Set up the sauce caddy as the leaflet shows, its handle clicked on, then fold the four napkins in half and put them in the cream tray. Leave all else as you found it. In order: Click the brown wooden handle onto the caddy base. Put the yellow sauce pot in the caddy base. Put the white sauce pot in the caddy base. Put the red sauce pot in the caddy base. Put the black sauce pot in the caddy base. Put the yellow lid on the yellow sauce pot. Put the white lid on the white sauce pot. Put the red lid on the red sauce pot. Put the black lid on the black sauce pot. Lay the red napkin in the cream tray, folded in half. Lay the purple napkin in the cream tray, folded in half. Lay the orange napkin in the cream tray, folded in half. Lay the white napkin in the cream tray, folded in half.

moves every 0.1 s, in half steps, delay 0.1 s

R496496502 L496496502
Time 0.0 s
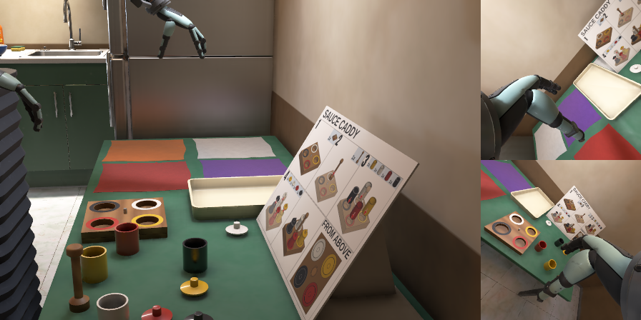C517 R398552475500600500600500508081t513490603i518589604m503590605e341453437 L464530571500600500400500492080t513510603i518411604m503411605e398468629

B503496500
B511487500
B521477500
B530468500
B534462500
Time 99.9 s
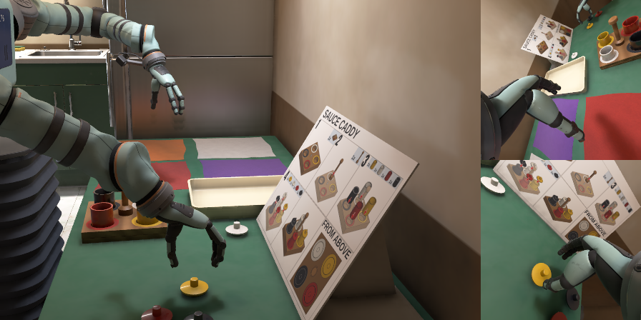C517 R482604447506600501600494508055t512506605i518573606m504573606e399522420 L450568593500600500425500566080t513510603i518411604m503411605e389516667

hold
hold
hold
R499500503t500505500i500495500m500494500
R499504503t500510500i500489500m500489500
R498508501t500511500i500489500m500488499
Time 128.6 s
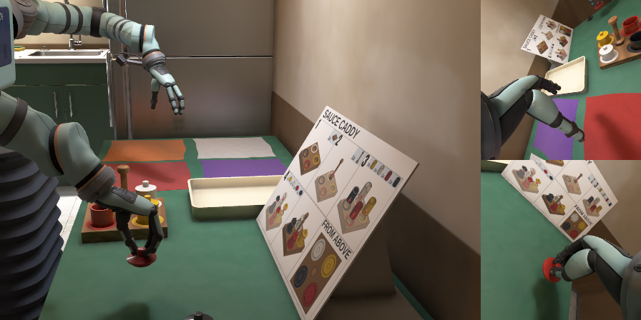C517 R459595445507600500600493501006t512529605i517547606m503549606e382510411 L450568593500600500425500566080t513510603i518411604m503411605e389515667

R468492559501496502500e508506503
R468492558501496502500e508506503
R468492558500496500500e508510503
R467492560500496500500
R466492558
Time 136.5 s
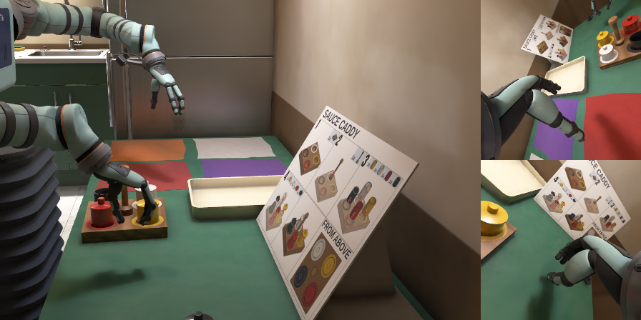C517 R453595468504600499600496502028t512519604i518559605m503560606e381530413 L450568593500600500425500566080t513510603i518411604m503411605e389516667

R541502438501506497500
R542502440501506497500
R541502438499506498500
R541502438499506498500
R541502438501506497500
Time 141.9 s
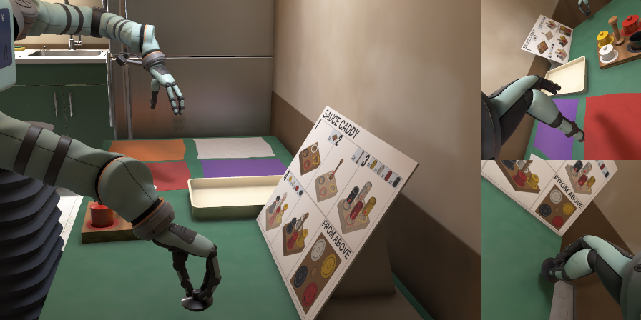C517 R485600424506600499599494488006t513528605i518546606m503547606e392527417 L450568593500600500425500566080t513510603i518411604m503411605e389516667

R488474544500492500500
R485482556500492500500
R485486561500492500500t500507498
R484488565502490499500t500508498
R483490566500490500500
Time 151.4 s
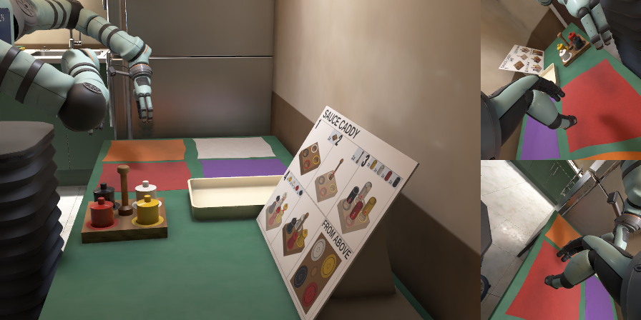C517 R402580589500600500500500600042t513512605i518567605m503566605e425547496 L431579617501600498459503591042t513488604i518433605m504433605e366510676

R468494559503472501500
R471494551504476500500
R475494541504482498500
R482494528502488499500
R489494519503490501500e497488521
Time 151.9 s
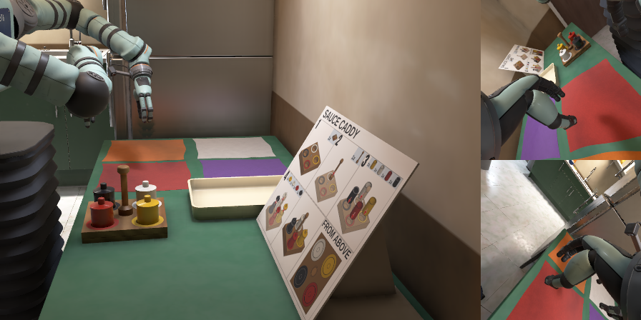C517 R395579603500600501480498598042t513512605i518567605m503566605e422544510 L431579617501600498459502591042t513488604i518433605m504433605e366510676

R493496508
hold
hold
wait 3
L496496497
hold
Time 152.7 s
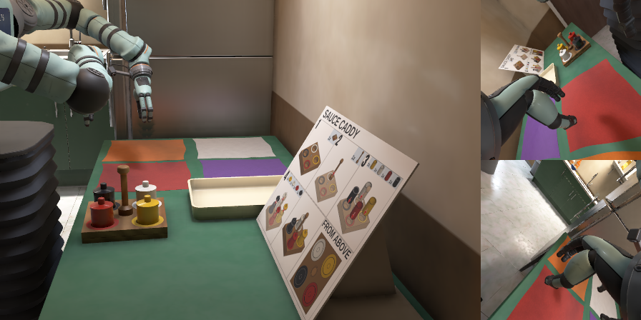C517 R394579604499600503478497597042t513512605i518567605m503566605e422543511 L431579617501600498459502591042t513488604i518433605m504433605e366510676

L498498496
R498498496
hold
B500500499
B504502489
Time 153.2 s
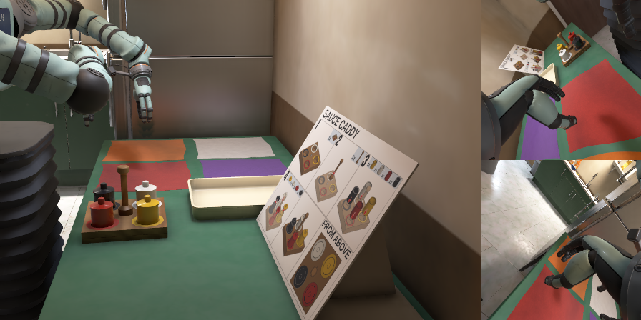C517 R395579604499600503478497597042t513512605i518567605m503566605e422543511 L431579617501600498459502591042t513488604i518433605m504433605e366510676

B510504472
B515505457
R506498499498500501500 B518506449
R505498497 B518507450
B515506460
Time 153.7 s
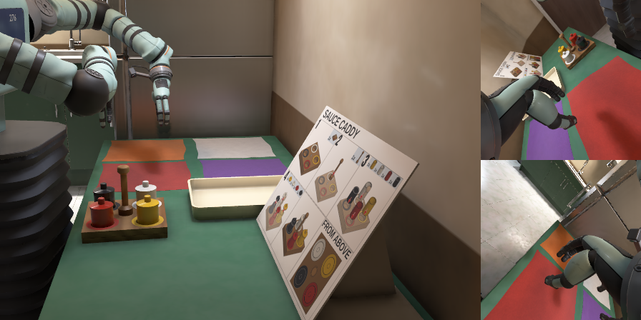C517 R414579598499600502495498600042t513512605i518567605m503566605e425542503 L452580605501600498475502597042t513488604i518433605m504433605e395510674

B508503476
hold
hold
hold
hold
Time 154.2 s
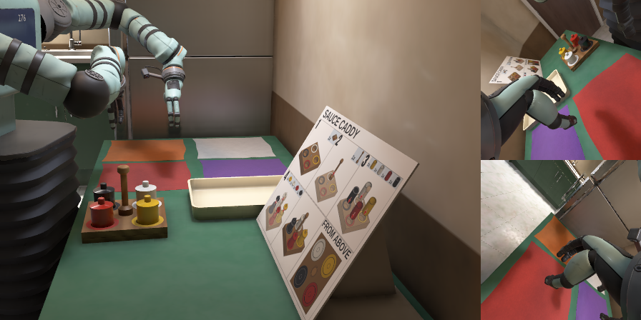C517 R415579597500600502497498600042t513512605i518567605m503566605e425542500 L453579602501600498478502597042t513488604i518433605m504433605e402509673

L506500499
hold
hold
hold
hold
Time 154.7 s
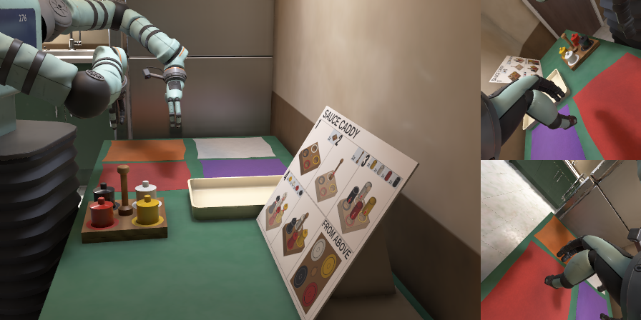C517 R416579597500600502497498600042t513512605i518567605m503566605e425542500 L454579602501600498477502597042t513488604i518433605m504433605e402510673

hold
Re509482500
Re525446501
Re531422505
R497496499e527416509
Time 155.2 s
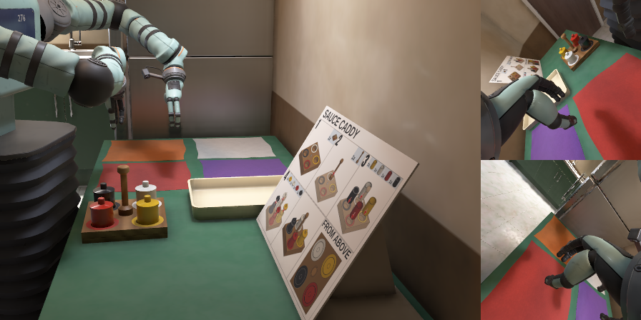C517 R416579597500600502497498600042t513512605i518567605m503566605e429532500 L454579602501600498477502597042t513488604i518433605m504433605e402510673

Re520414515
Re513414518
Re506436517
hold
hold
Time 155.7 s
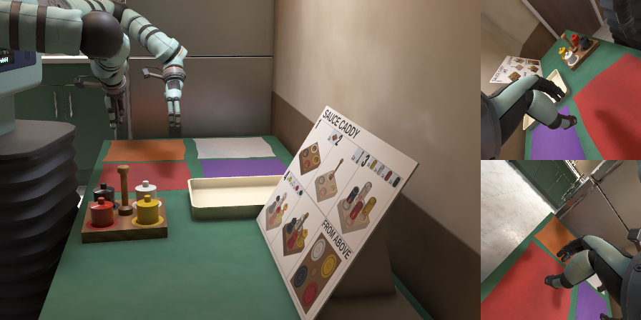C517 R416579597500600502497498600042t513512605i518567605m503566605e432514504 L454579602501600498477502597042t513488604i518433605m504433605e402510673

hold
R498500496 L498500496
R496510497e503518501 L496510497e498524501
R497526499e507538501 L497526499e497544504
R499542498e510554502 L499542498e501556502
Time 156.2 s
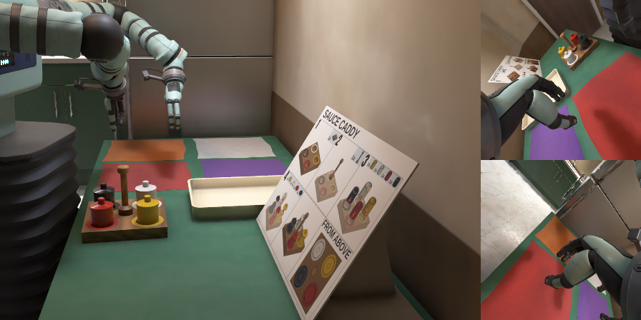C517 R416583597500600502497498600042t513512605i518567605m503566605e433519504 L454583602501600498477502597042t513488604i518433605m504433605e402515674

R499548498501500502500e509558500 L501550497500500500500e503558501
R499544498e510554502 L499546498e503552501
R497540499e511550504 L497538499e501546502
R495538498e511550504 L495536498500500500500e504544503
R496534497e512548503 L496536497e504542503
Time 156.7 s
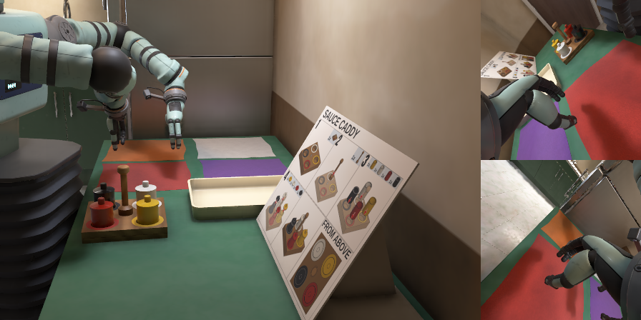C517 R416596597499600502497498600042t513512605i518567605m503566605e436534504 L454596602500600498477502597042t513488604i518433605m504433605e402529674

R497532499e512546503 L497532499e504538503
R497524499499500498500e513540505 L497522499e502530504
Re511522504 Le499518503
hold
hold
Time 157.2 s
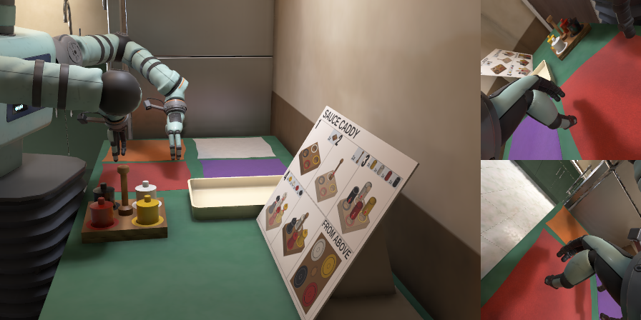C517 R416601597499600502497498600042t513512605i518567605m503566605e439542504 L454602602500600498477502597042t513488604i518433605m504433605e402534675

hold
hold
R499510498 L499508498
R498520501 L499518498
R496530502 L497530499
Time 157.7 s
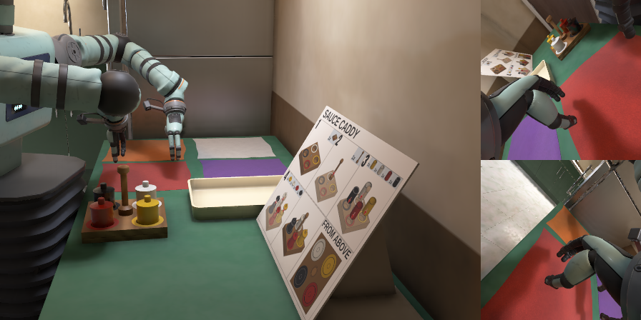C517 R416604597499600502497498600042t513512605i518567605m503566605e438543505 L454604602500600498477502597042t513488604i518433605m504433605e402536675

R496540502502500499500 L496538502
R496540502 L496538502
R496532500 L497532499
R496522500 L497522499502500499500
R497514499 L497512499
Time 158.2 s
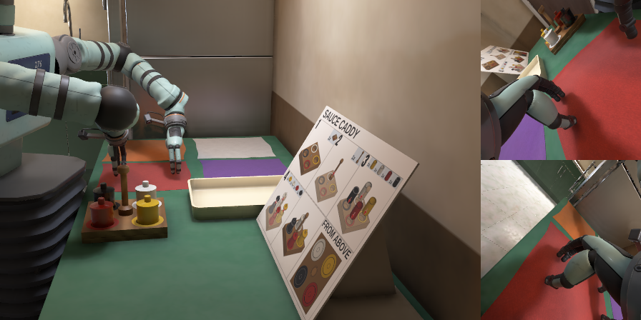C517 R415614598499600502497498600042t513512605i518567605m503566605e437551505 L454614603500600498477502597042t513488604i518433605m504433605e403543674

R497510499 L497508499
R497508499 L497506499
R497504499 L497504499
hold
L499500498
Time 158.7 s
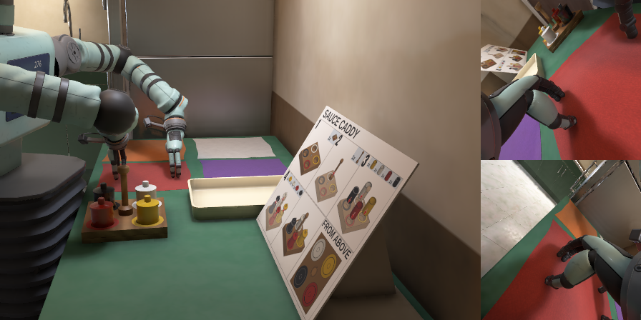C517 R415615598500600502497498600042t512512605i518567605m503566605e436552506 L454615603500600498477502597042t513488604i518433605m504433605e403545674

hold
hold
R499502498499500498500 L497502499
R499504498497500499500
hold
Rt501500500
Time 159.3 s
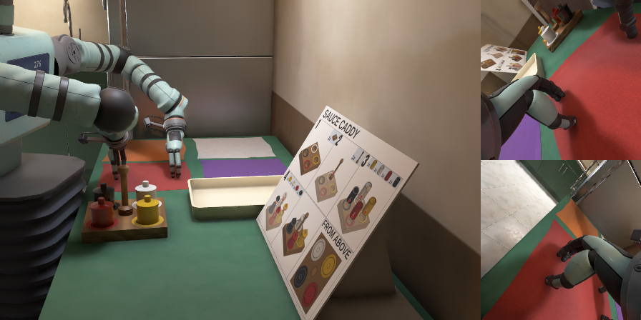C517 R415615598500600500497500600042t513512604i518567605m503567605e436551507 L454615603500600499477501597042t513488604i518433605m504433605e403545674

R499504498500500500500 L499502498
Lt500500501
hold
Rt500503500i500497500m500497500 Lt500497500i500503500m500502500
Rt500505500i500495500m500495500 Lt500495500i500505500m500504500
Li500505500m500504500
Ri500495500 Lt500495500i500505500m500504500
Rt500501500i500495500m501500500 Lt500495500i500505500m500504500
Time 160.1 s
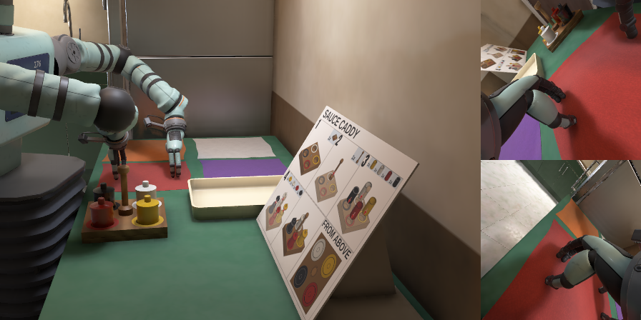C517 R415615598500600500497500600039t512512605i518563605m503564605e436551507 L454615603500600499477501597036t513487605i518439605m504437605e403545674

Ri500495500 Lt500495500i500505500m500504500
Lt500494500i500505500m500504501
R499504498i500499500m500499500 Li500505500m500504501
Rt501506499i500496499 Lt500499500i500505500m500505500
Rt501510499i500494499m500496500 Li500505500m500506500
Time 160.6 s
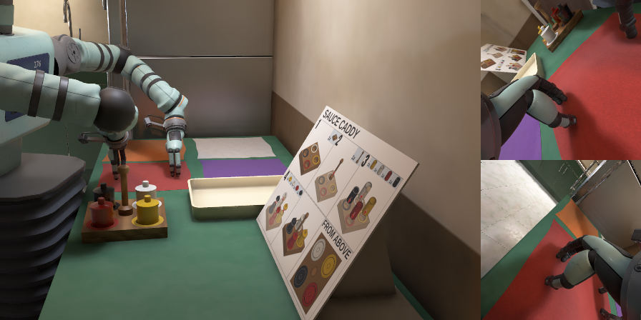C517 R415615598500600501497499600039t512512605i518563606m504564605e436551507 L454615603500600499477501597030t513487605i518446605m504443606e403545674

Rt501511498i500493498m500497499 Li500505500m500506500
Rt501510499i500493499m500496499 Li500506500m500506500
Rt501509499i500496499m500495499 Li500506500m500506500
Li500506500m500506500
Ri500498500m500496500 Li500506499m500501499
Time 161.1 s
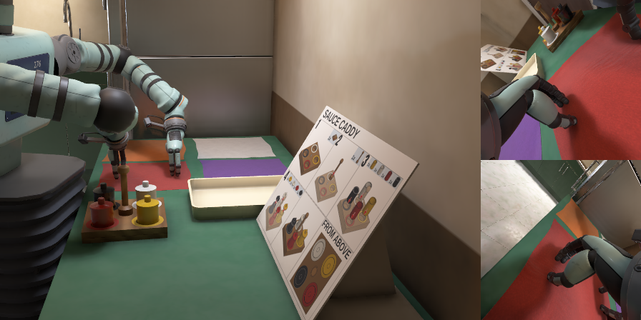C517 R415616598500600500497500600025t513520604i518555604m504560604e436551507 L454615602501600498478502597024t513488605i518454606m504449606e403545674

R498502501t500507499i500498500 Li500506499
Ri500497500m500498500 Li500506499
Rt500498501i500500502m500498501
Ri500500502m500497501 Lt500494500i499500500m500501500
Ri500498501m500497501 Lt500489498i499502499m500503499
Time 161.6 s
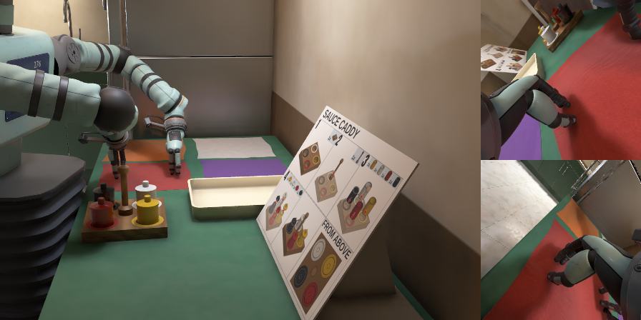C517 R415615598500600500497500600023t513519604i518552605m504557605e436551507 L454615603500600499477501597018t513486605i518462604m504449605e403545674

Ri500496500m500495500 Lt500491500i500501500m500505500
Ri500495500m500495500 Lt500496500
Ri500495500m500495500 Lm500504501
Ri500495500m500495500 Lm500505500
Ri500499500m500495500 Li500499500m500505500
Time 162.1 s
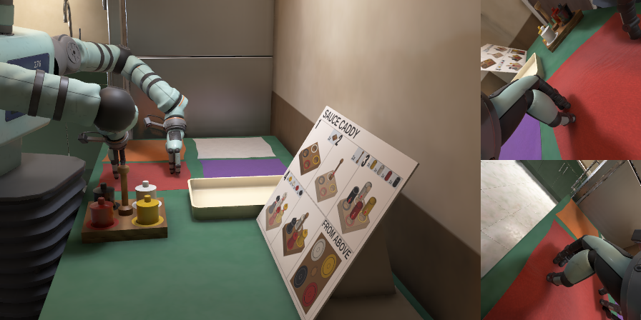C517 R415615598500600501497499600020t513518605i518549606m504551605e436551507 L454615603500600499477501597013t513484605i517463604m504455606e403545674

Ri500499499m500495500 Lm500506499
Rm500495500 Lm500505500
Rm500494500 Lt500489498m500500499
Rm500494500 Lt500491499i500497501m500501500
Rt500507499i500497499m500498499 Li500496501
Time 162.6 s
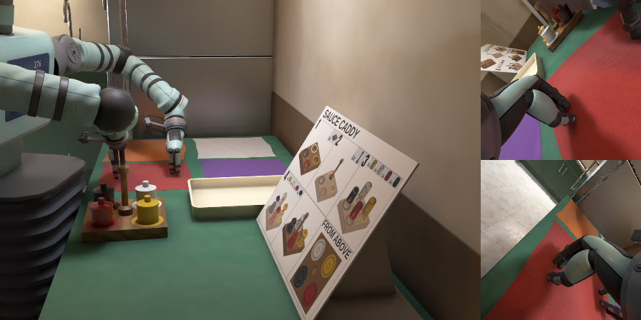C517 R415615599500600501497499600016t513518605i518548605m504546606e436551507 L454615603500600499477501597010t513483605i517461604m504460605e403544674

Rt501512498i500494498m500497498 Lt500488498i500499500m500502499
Rt501513497i499493498m500496497 Lt501484497i500504499m500503499
Rt500504500i500498501m500499500 Lm500503499
Rt500498501i500500502m500501501
Ri501499501 Lt500490498i499503499m500502500
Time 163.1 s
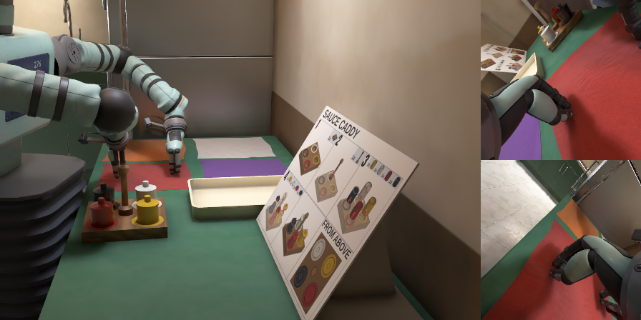C517 R415616598500600500497500600004t514527604i517541605m504544605e436551506 L454616603500600499477501597000t514472603i518463604m503464604e403545674

Ri500497500 Lt500492498i499503498
R497498499t499500500i500501500m500501500 L497498499500500500500
Rt500505499i500498499m500499499 Lm500501499
R499498498t500509498i499496498m500497499 L499498498i500504499
Rt500509498
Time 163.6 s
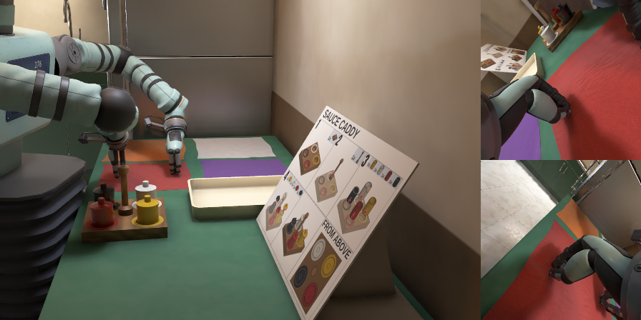C517 R415616598500600500497500600000t513530603i517539604m504543604e436551507 L454616603500600499477501597000t513470603i517462604m503465604e403545674

hold
R497496499t501505499i500496499m500498500 L497496499
R497492499t500499501i501501500m500499501 L497490499
R496486497t500501501 L496486497
R496484497502500499500t500502501i500502501m500501501 L496486497
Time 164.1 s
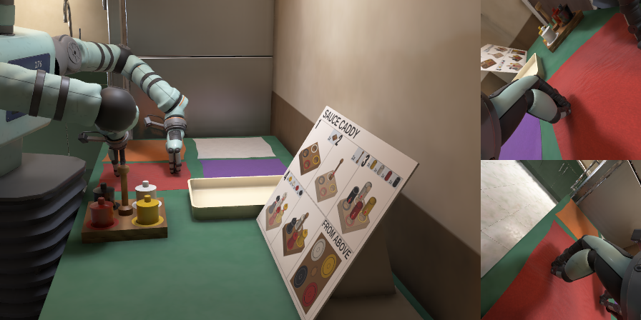C517 R415614598500600500497500600000t512530604i517538604m504541605e436551507 L454614603500600499477501597000t513470603i517462604m503465604e403544674

R497488499t500504500 L497486499
R497492499t501506500 Li499503499m500497500
Rt500506500
Rt501505498i500498499m500499499 Lt500495499
Rt501504498 Lt500500501i501500500m500497501
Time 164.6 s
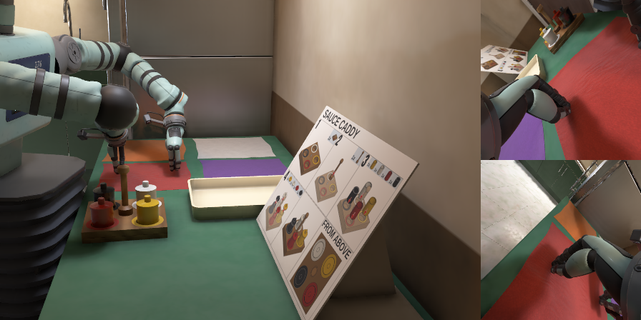C517 R415613598500600501497499600000t512534605i517542605m504542605e437550506 L454613603500600499477501597000t513469603i517461604m503462604e402542674

Rt501503499 Li501500500
Rt501505499m500499500
Rt501504499m500500501 Lt501500500i500499501m500498501
Rt501492502i501513504m499513504 Lt500510502i501486504m500486504
Rt500471502i501533504m499530504 Lt500528502i502467504m500469504
Rt501459498i501546500m500545499 Lt500535500i500454500m500454500
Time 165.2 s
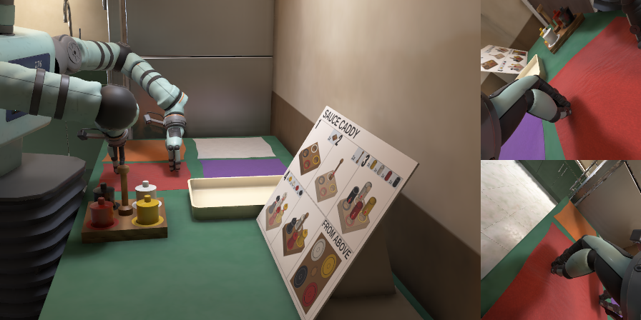C517 R415613598500600501497499600013t512525607i518549607m503552608e437550506 L454613603500600499477501597019t512479606i519449608m503448608e403542674

Rt500464497i500537498 Lt500531497i499463497
Ri499524496 Li499477495
Rm500509498 Lm500492498
Li500497499
Rm500502500
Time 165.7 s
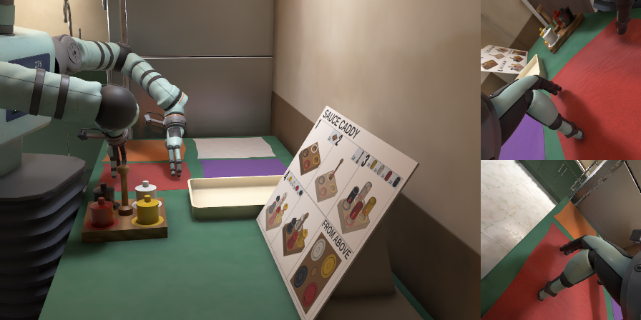C517 R415613598500600501497499600081t512490603i518587605m503589605e437550506 L454613603500600499477502597080t512510603i518414605m503411606e403542674

hold
hold
hold
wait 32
R499504498 L496502497
R499510498503500501500 L496508497
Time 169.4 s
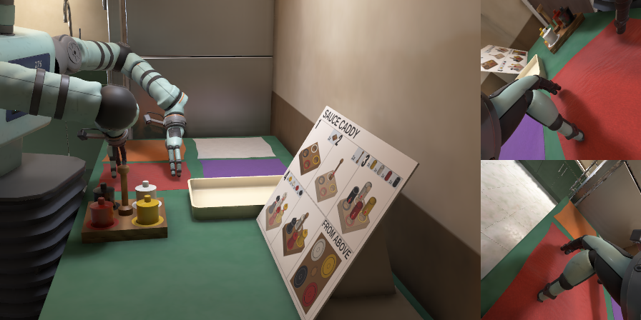C517 R415613598500600501497499600081t512489603i518588605m503590605e436550506 L454613603500600499477501597080t512510603i518411604m503411606e403543674

R496510497 L499510498
R496508497 L499508498
R497504499 L497504499499500498500
hold
hold
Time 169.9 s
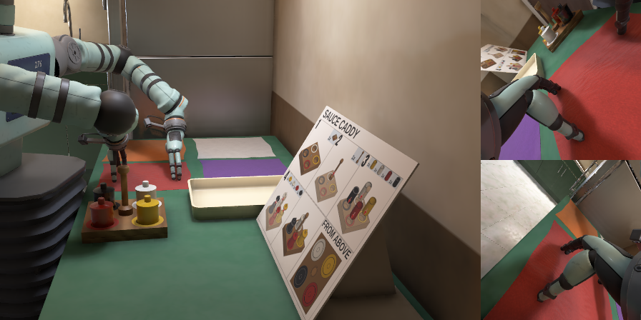C517 R415616598500600502497498600081t512489603i518588605m503589605e436552506 L454616603501600498477502597080t512510603i518411604m503411605e402545674

Rt501500500 Lm501499500
Lt501501500
hold
Rt500509502i500496501m500496500 Lt500491502i500504501m501503500
Rt500510502i500490501m500490500 Li500509501m500509500
Ri500489500m500488500 Lt500491501i500512501m500512500
Rt500507500m500489500 Li500505500m500512500
Ri500498499m500495500 Lt500494501i500503500m500505500
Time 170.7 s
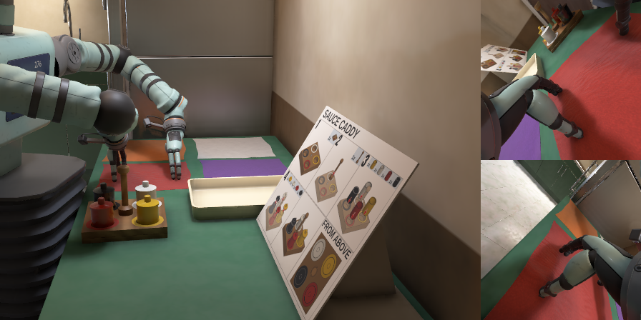C517 R415616598500600502497498600070t512496604i517577606m503580605e436552506 L454615603501600498477502597073t512505604i518422606m503418605e402544674

Rt500506500i500499500m500497500 Lt500494501i500502500m500505500
Rt500504501i500497500 Lt500497501i500499500m500501500
Rt500508501i500493500m500497500 Lt500493501i500501500m500502500
Rt501512501i500492500m500496500 Lt500488501i500504500m500503500
Ri500494500m500496500 Lt501487501
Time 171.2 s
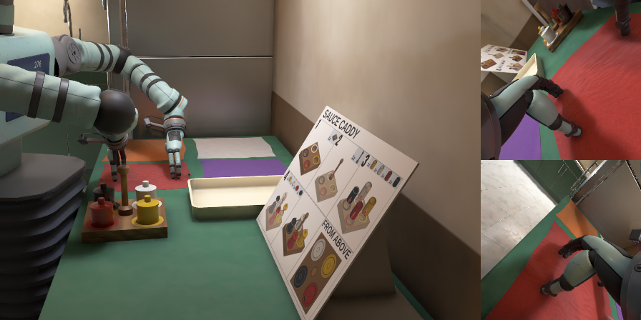C517 R415615598500600502497498600061t512500604i517571605m503575605e436552506 L454615603501600498477502597068t512503604i518424606m503421605e402544674

R499500498i500496500m500497500 Li500504500
Rt500502500i500507500m500502500 Lt501488501i500504500m500503500
L498500496498500501500m500503500
Rt500501500 Lt501488500i500503500m500503500
Lm500503500
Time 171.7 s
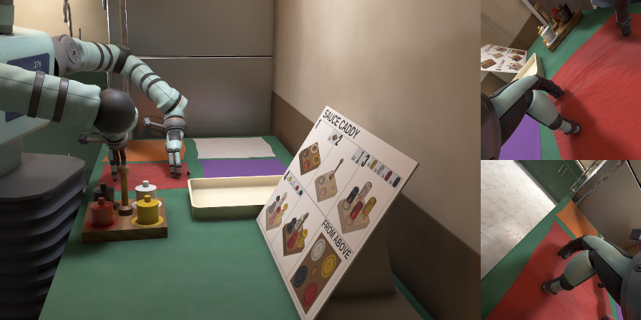C517 R415615598500600501497499600061t512501604i517575605m503575605e436552506 L454615603500600498477502597058t512499605i518429606m503425605e403544674

Rt501503500 Lt501490500
R499498498500500500500 L499498498500500500500t501490500i500502500m500503500
Li500503500m500503500
Rt500503500 Lt500492500i500504500m500504500
Lt500492499i500504499m500504499
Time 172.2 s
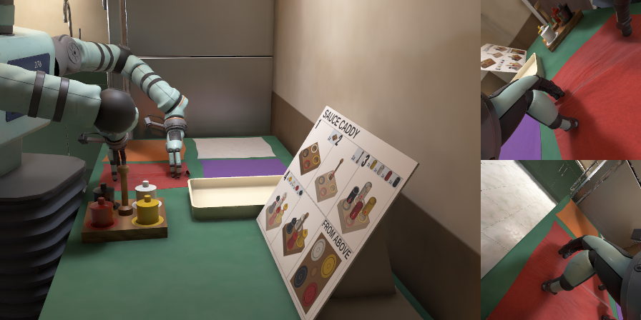C517 R415615598500600501497499600060t513503604i517575605m503576605e436552506 L454615603500600499477501597047t513491605i518433606m504430605e403544674

Lt500491499i500504499m500504499
Lt500494500m500504500
Lt500496500i500501500
Lt500498500m500503500
Lm500502500
hold
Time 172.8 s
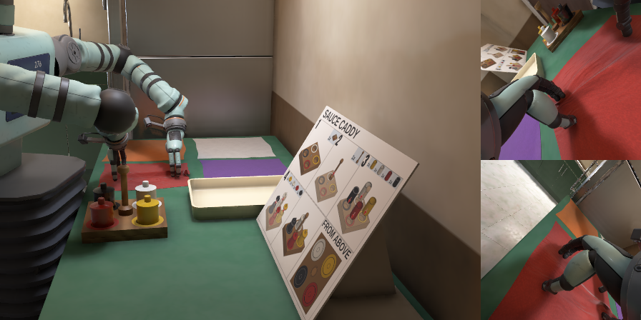C517 R415615598500600501497499600060t513503605i517575605m503576605e436552506 L454615603500600499477501597039t513487604i518436605m504435605e403544674

Rt500502501 Lt500499500
R497500499
hold
hold
R499502498
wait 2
Lt500494499i500503500m500502500
Lt500490499i500505500m500504500
Rt501502499 Lt500490499i500505500
Lt500491499i500505500m500504500
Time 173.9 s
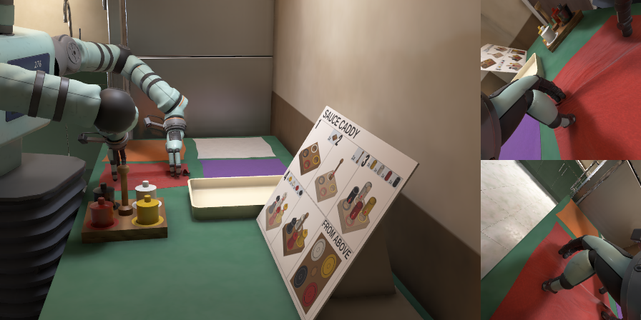C517 R415615598500600501497499600060t513503605i517575605m503576605e436552506 L454615603500600499477501597028t513480604i518441605m504438605e403544674

Lt500492499i500505499m500504499
Lm500504499
L497498499t500498500
Lt500507501i500495501m500499501
Rt500502501
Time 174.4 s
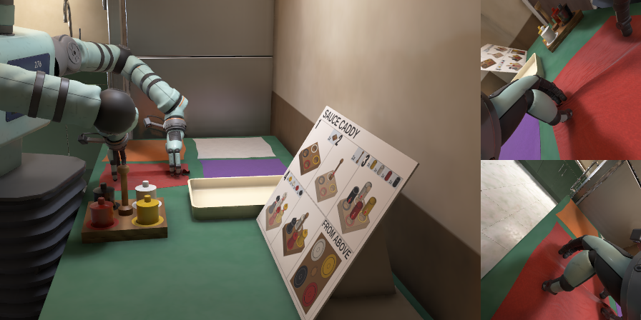C517 R415616598500600501497499600060t513503604i517575605m503576605e436552506 L454615603500600498477502597020t513475603i518444604m504441604e402544674

Lt500508501
Lt500507501
Lt500506501m500499500
hold
Lt500505501
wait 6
Rt500501500
hold
hold
Rm500499501
hold
Lt499504500
hold
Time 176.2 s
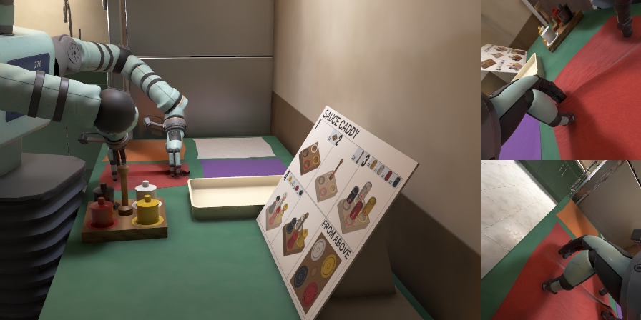C517 R415615598500600501497499600060t513503605i517575605m503576606e436552506 L454615603500600499477501597030t513482604i518440605m504440605e403544674

hold
hold
hold
Lt500503501
Rt501501500
hold
hold
Rm500500499
hold
Lt500503500
hold
hold
hold
Rt500501500 Lt500502500
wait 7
Rt500501501 Lt499502501
hold
hold
hold
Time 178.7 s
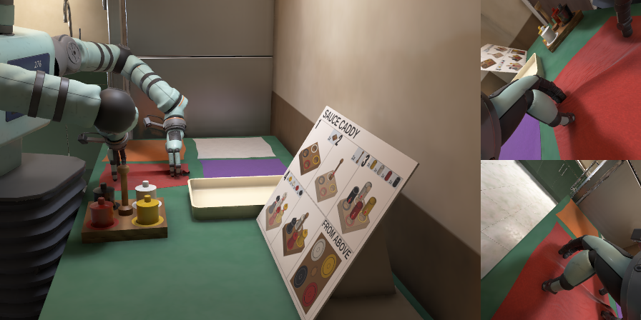C517 R415615598500600501497499600060t513503605i517575605m503576605e436552506 L454615603500600499477501597030t513482605i518440605m504440605e403544674

Rm500500501
Lt500502500
hold
Lt500496500i500503500m500503500
R499500498t500501499 Lt500494500i500505500m500505500
hold
Lt500493499i500505500m500505500
Lt500497499i500505500m500505500
Rm500501500 Li500505500m500505500
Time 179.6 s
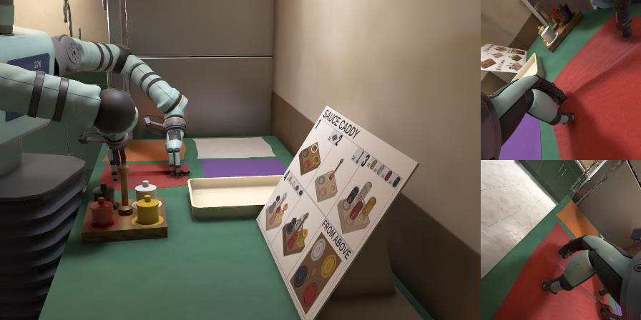C517 R415615598500600501497499600059t513503604i517575605m504575605e436552506 L453615604500600499477501597021t513480605i518446605m504446605e403544674

Li500505500m500505500
Li500505500m500505500
Li500505500m500506500
Lt500499500i500506500m500506500
Rt500500501 Li500506500m500502499
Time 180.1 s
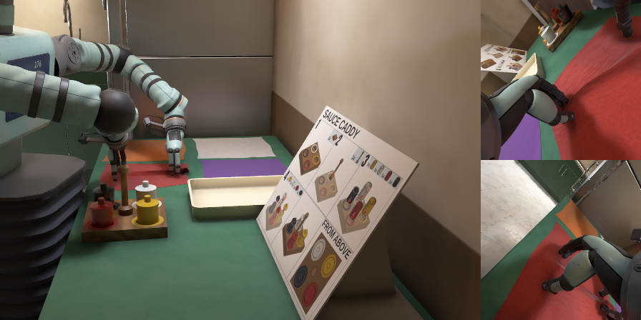C517 R415615598500600501497499600059t513504604i517575605m504576605e436552506 L454615603500600498477502597014t513478604i518453606m504451606e403544674

Li500506499
Rt500499501 Li500506499
Li500506498
Lt500493499m500502500
Lt501487497i499506497m500504498
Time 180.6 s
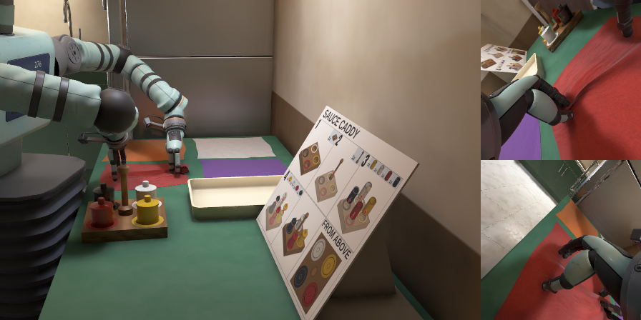C517 R415615598500600501497499600060t513503605i517575605m504576605e436552506 L454615603500600499477502597008t513477604i518461604m504452605e402544674

Rt500499499 Lt501483495i499508497m500506498
Lt501485495m500505498
Li498508496
Rm500499500 Lt502487496i497509495m500504499
Li497510495
